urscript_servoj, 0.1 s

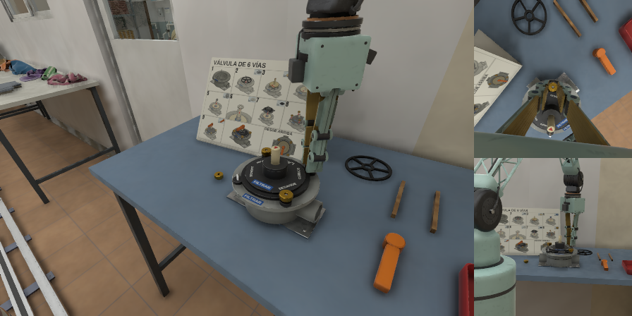R joints 27 40 106 0 33 23, 699 -344 123, 0 0 -100, -76 -65 0, 23. Torso joints 157. Base. Camera 276 -490 406, 64 55 -54, 62 -78 -6
servoj([0.4737, 0.7068, 1.8532, -0.0068, 0.5805, 0.3990])
rq_move(222)
set_torso([0.157])
set_base([0.000, 0.000, 0.0000])

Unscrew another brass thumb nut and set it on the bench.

servoj([0.4740, 0.7053, 1.8539, -0.0060, 0.5801, 0.0476])
rq_move(238)
set_base([0.000, 0.000, -0.0002])
